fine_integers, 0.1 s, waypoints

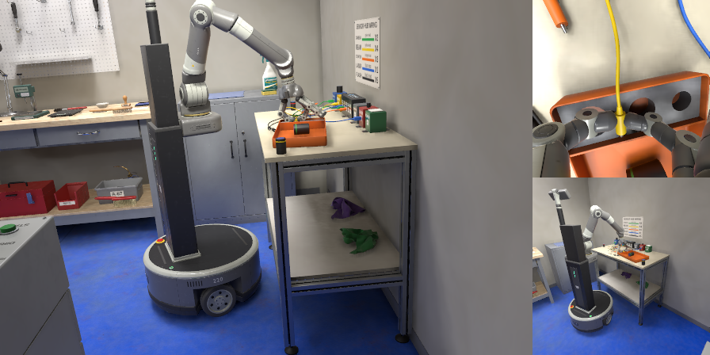R 459 -280 895, 15 -6 -99, 75 -65 15, 7, tips 0 -17 157, 30 124 157, 0 13 159, -30 126 156. Base. Camera -406 -2128 1274, 33 89 -30, 93 -37 -8
45862,-28029,89466,27434,12640,1688,685,0,-1719,15652,3034,12421,15743,0,1296,15873,-3034,12597,15552,0,0,0

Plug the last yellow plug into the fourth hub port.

46326,-28215,90466,27399,12657,1750,0,0,-104,14707,3034,12716,15441,0,-1309,14077,-3034,12612,15537,27,-1,9
